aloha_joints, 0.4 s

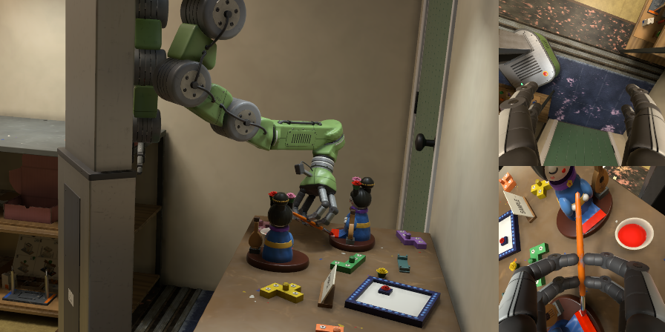R joints -4 -25 72 39 96 149 19, 357 -275 863, -44 -38 -81, -25 92 -30, 4, tips 18 -11 129, 18 9 129, -18 10 129, -18 -11 129. L joints 73 -20 21 107 54 -139 -134, 173 459 861, 0 0 -100, 42 91 0, 126, tips 18 74 147, 18 -74 147, -18 -74 147, -18 74 147. Torso joints 786. Base. Camera -588 -1533 1385, 50 83 -23, 86 -50 6
[1.273, -0.349, 0.368, 1.872, 0.943, -2.430, -2.341, 1.00, 0.018, 0.074, 0.147, 0.018, -0.074, 0.147, -0.018, -0.074, 0.147, -0.018, 0.074, 0.147, -0.076, -0.438, 1.255, 0.677, 1.671, 2.607, 0.329, 0.04, 0.018, -0.011, 0.129, 0.018, 0.009, 0.129, -0.018, 0.010, 0.129, -0.018, -0.011, 0.129, 0.786, 0.000, 0.000, 0.000]

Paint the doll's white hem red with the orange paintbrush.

[1.274, -0.351, 0.368, 1.874, 0.943, -2.431, -2.342, 1.00, 0.018, 0.074, 0.147, 0.018, -0.074, 0.147, -0.018, -0.074, 0.147, -0.018, 0.074, 0.147, -0.125, -0.339, 1.211, 0.615, 1.668, 2.641, 0.353, 0.00, 0.018, -0.004, 0.125, 0.018, -0.004, 0.120, -0.018, -0.006, 0.117, -0.018, 0.004, 0.121, 0.786, 0.000, 0.000, 0.000]
